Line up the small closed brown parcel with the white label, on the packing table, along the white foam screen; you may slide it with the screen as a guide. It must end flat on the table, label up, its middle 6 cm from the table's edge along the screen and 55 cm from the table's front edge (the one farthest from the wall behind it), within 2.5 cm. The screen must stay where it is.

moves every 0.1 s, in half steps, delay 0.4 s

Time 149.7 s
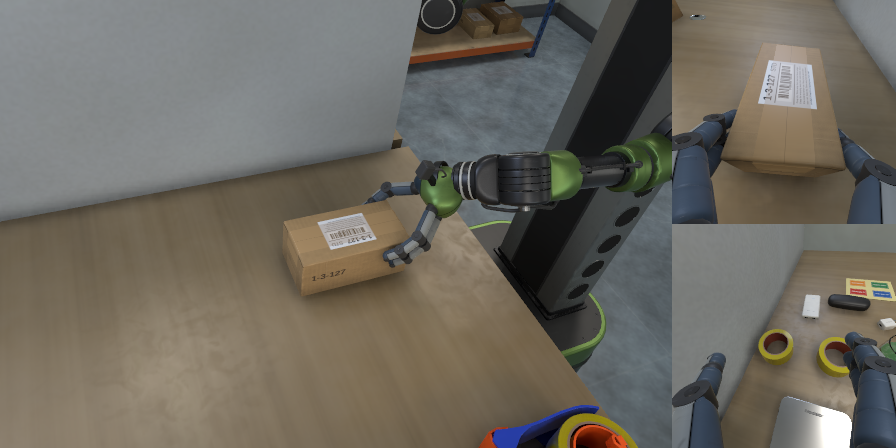C546 R469619494439558446433500575126t500425646i512574647m488574647e568627535 L537665405424558469463500593093t500556646i512446647m488446647e666635437

L391496524500504500500
L384496524500506500500
L382496524
L383496522501506503500
L383496522502506501500
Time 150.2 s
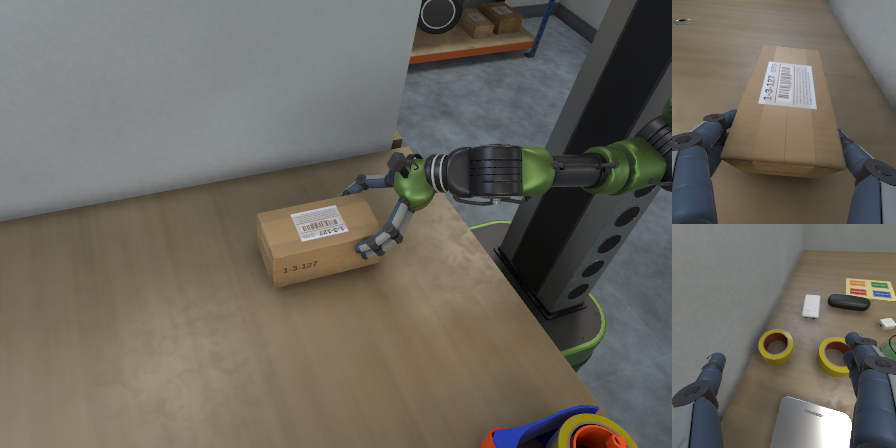C546 R469619494439558446434500575126t500425646i512574647m488574647e568627535 L521664409424557470464500593093t500556646i512446647m488446647e651636432

L384496518500506500500
L383496516500506500500
L382496511499506502500
L383496509
L382496505500506500500
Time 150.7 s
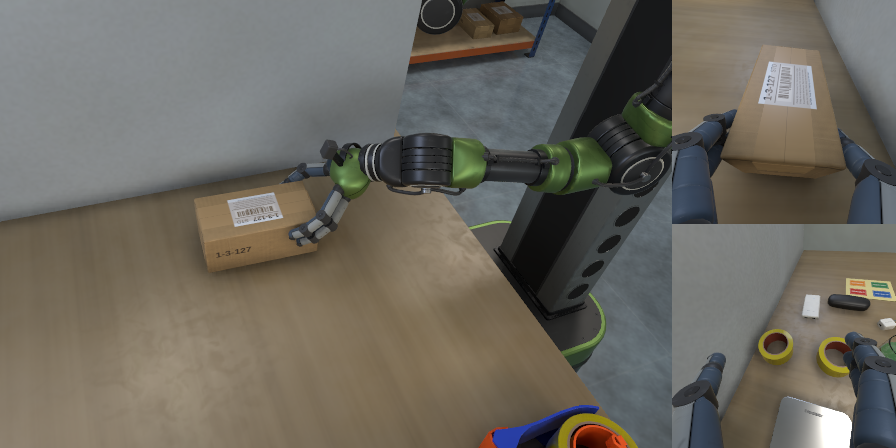C546 R469619494439558446434500575126t500425646i512574647m488574647e568627535 L495664414423558474468500595093t500556646i512446647m488446647e627633427

L386496502
L397496499
L414498499
L435498497
L454498497
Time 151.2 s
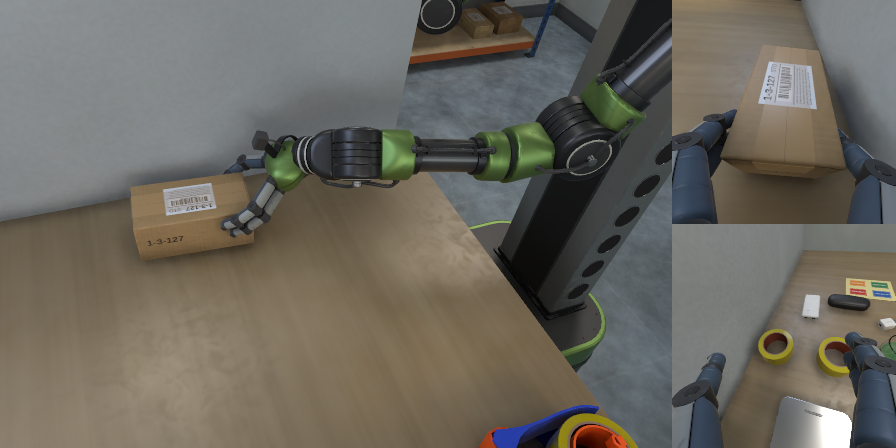C546 R469619494439558446434500575126t500425646i512574647m488574647e568627535 L469664416422558476471500596093t500556646i512446647m488446647e601622424

hold
L492496497
hold
hold
hold
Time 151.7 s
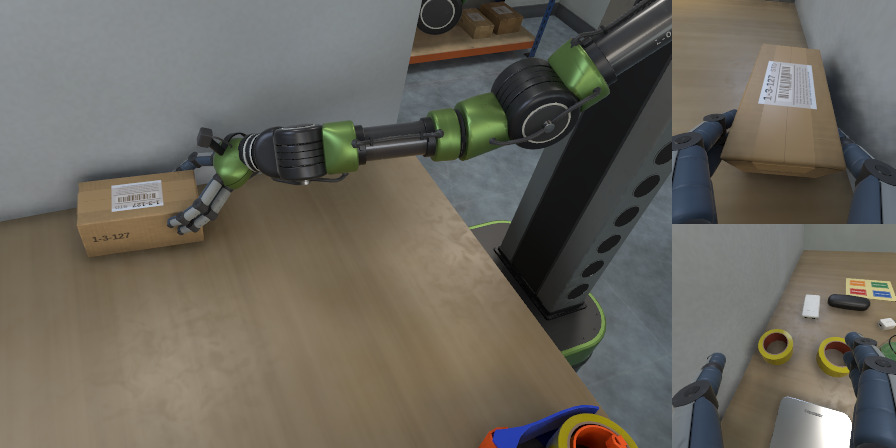C546 R469619494439558446434500575126t500425646i512574647m488574647e568627535 L453665415422558477472500596093t500556646i512446647m488446647e584608422

hold
Lt500482500i500514500m500515500
Lt500494501i500505501m500505501
Lt500501500i500499500m500499500
Lt500502500i500498500m500498500
L502498501t500503500i500497500m500497500
Lt500503500i500496500m500497500
Lt500510500i500489500m500490500
L504498499t500508500i500491500
hold
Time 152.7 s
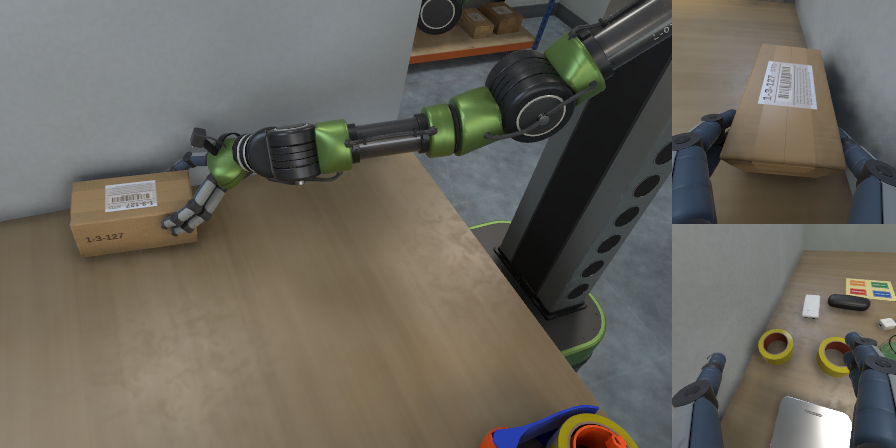C546 R469619494439558446433500575126t500425646i512574647m488574647e568627535 L452665415422558477472500596099t500560646i512443647m488443647e583608422

Lt500501500
L504496499504500501500
L503490499515500505500
L503482499530500510500
L503476497540500511500
L504474493546500513500t500497500i500503500m500503500
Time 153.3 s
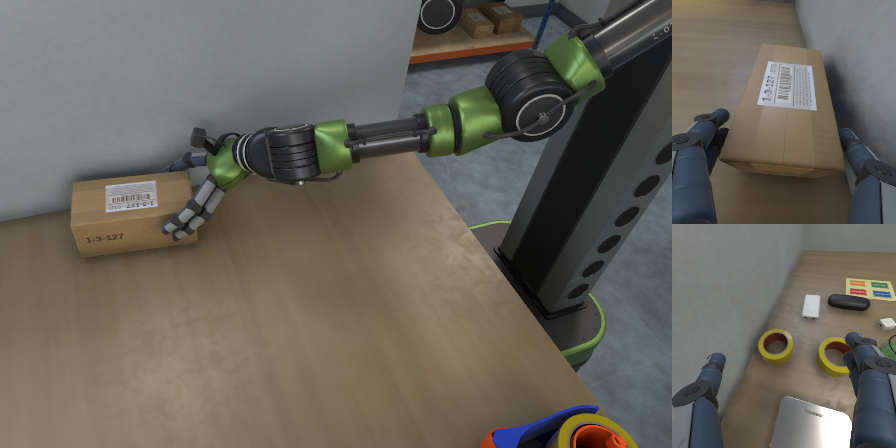C546 R469619494439558445433500575126t500425646i512574647m488574647e568627535 L452665415422558477472500596118t500568646i512433647m488433647e583608422

L506472487546500513500t500496501i500502500m500502500
L510474482544500515500t500489502i500507501m500507501
L510482482532500511500t500496500i500503500m500503500
L508492488i500503499m500503499
L504498493t500499499i500502499m500502499
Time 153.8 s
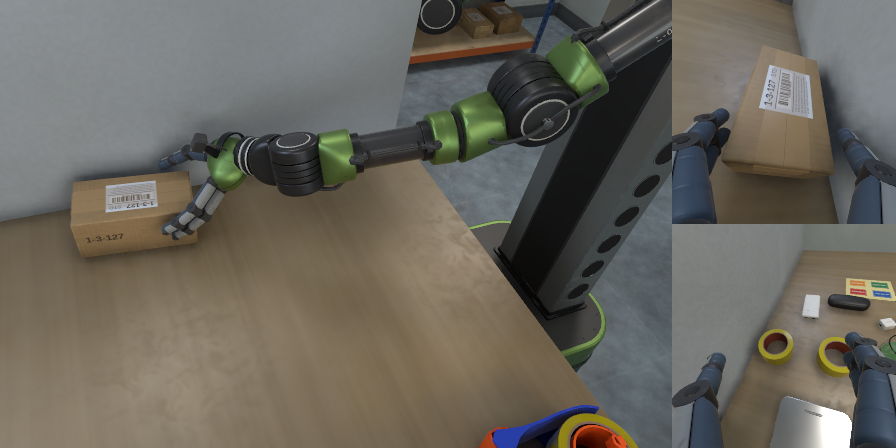C546 R469619494439558445433500575126t500425646i512574647m488574647e568627535 L452661415418556491473475593115t500567646i512434647m488435647e584608419

L503502499t500498499i500503499m500503499
L499500508t500497500i500502500m500502500
L496498518t500489501i500508501m500508501
L494496525t500500499i500501500m500501500
L494496525t500502500
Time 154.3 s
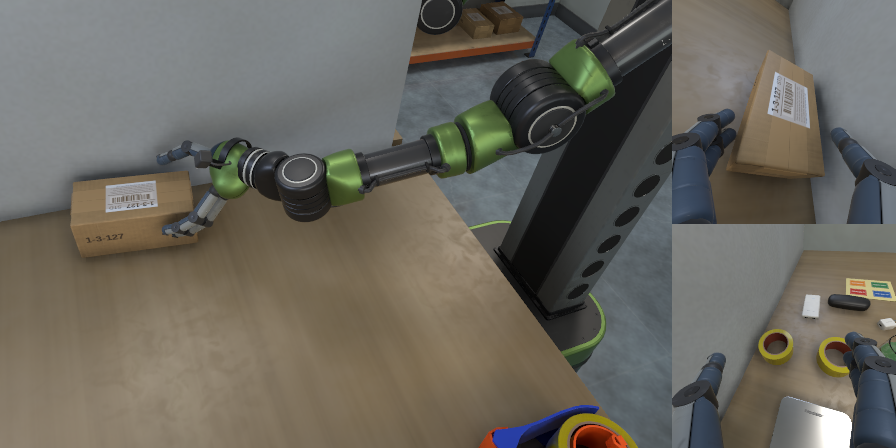C546 R469619494439558446433500575126t500425646i512574647m488574647e568627535 L453659413415552500474458587104t500561646i512440647m488440647e584608416

L494496523t500505499
L496498518
hold
hold
L504496501
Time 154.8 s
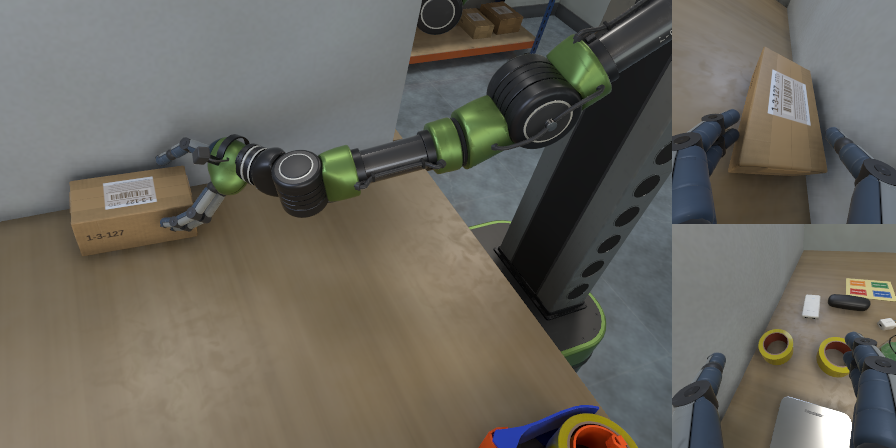C546 R469619494439558446433500575126t500425646i512574647m488574647e568627535 L451659416415552500474458587098t500558646i512443647m488442647e582606418

hold
Lm500502500
hold
hold
Lm500502501
L504494499
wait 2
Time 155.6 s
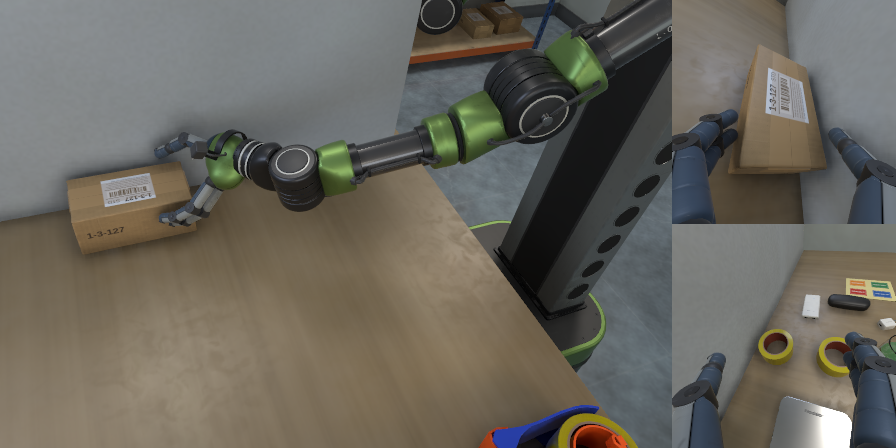C546 R469619494439558446433500575126t500425646i512574647m488574647e568627535 L450659418415552500474458587100t500559645i512442647m488442646e582605418

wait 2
L515482492496498499500t500502500i500498500m500499500
L527464482491496497500t500504500i500495500m500497500
L549444468485494495500t500505500m500496500
L568430460481492494500m500496500
L586430457479492493500t500505500i500496500m500495500
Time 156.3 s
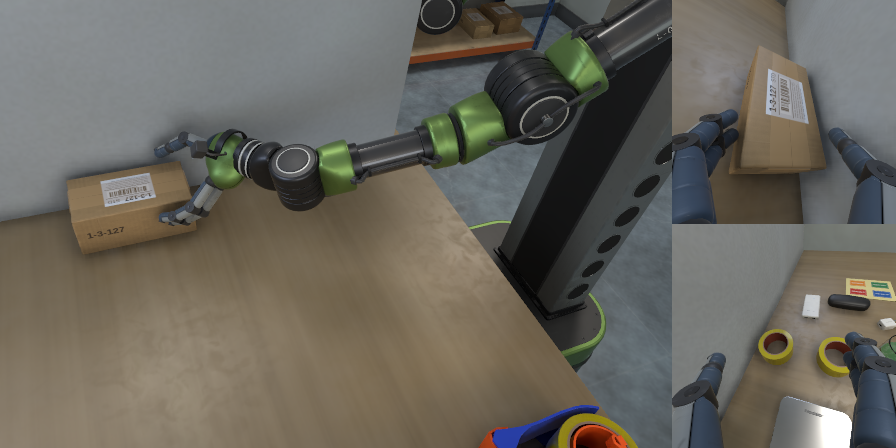C546 R469619494439558446433500575126t500425646i512574647m488574647e568627535 L450659418415552500474458587099t500559645i512442647m488442647e583607418

L594434458480492496500i500496500m500495500
L599442462482492496500t500505500i500494500m500494500
L601450464485494495500
L594458470487494496500t500504500i500496500m500496500
L582466475489496496500t500504500i500497500m500497500
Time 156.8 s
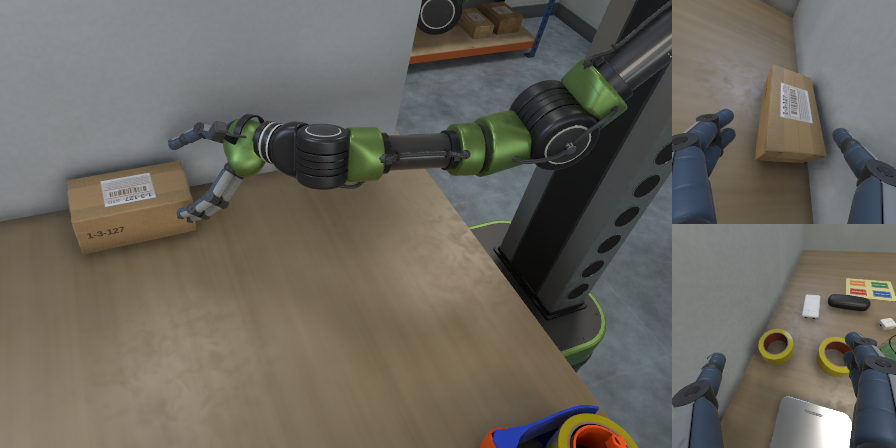C546 R469619494439558445433500575126t500425646i512574647m488574647e568627535 L463647411417555490469470590112t500565645i512436647m488437647e601621420

L563476483492496497500
L544482487494498498500
L526490492
hold
hold
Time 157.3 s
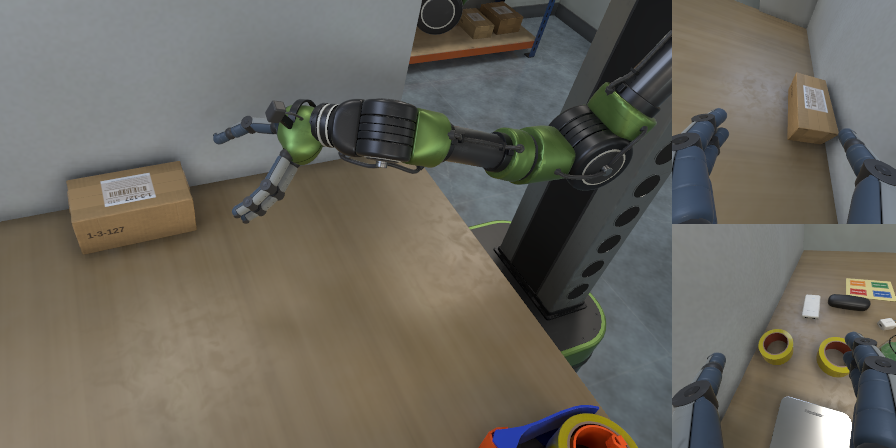C546 R469619494439558445433500575126t500425646i512574647m488574647e568627535 L482638404420556481464481591125t500572645i512430647m488430647e616629422

L502498501
hold
hold
hold
hold
L500500500
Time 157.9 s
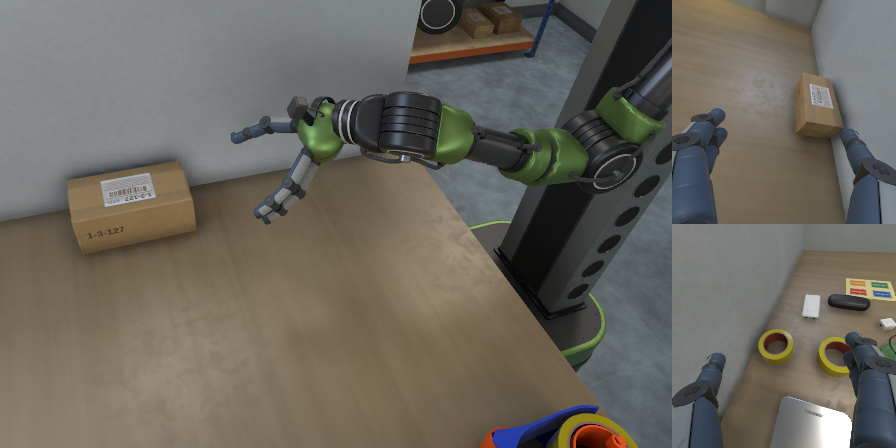C546 R469619494439558446433500575126t500425646i512574647m488574647e568627535 L486636403420557479463483591126t500573645i512429647m488429647e618630422

hold
hold
hold
hold
hold
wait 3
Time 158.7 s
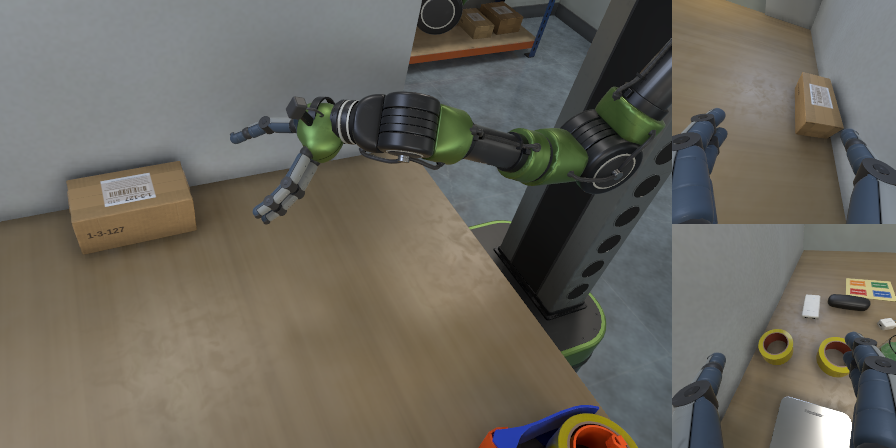C546 R469619494439558446433500575126t500425646i512574647m488574647e568627535 L486637403420557479463483591126t500573645i512429647m488429647e618630422

hold
hold
hold
hold
hold
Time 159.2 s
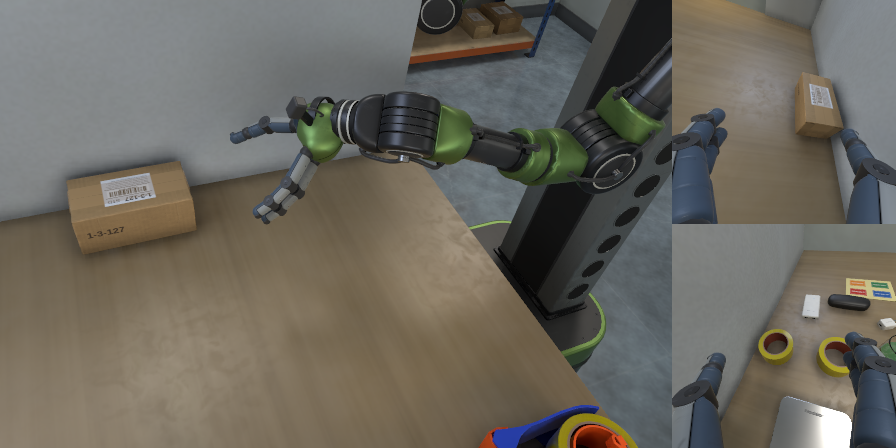C546 R469619494439558446433500575126t500425646i512574647m488574647e568627535 L486637403420557479463483591126t500573645i512429647m488429647e618630422

done
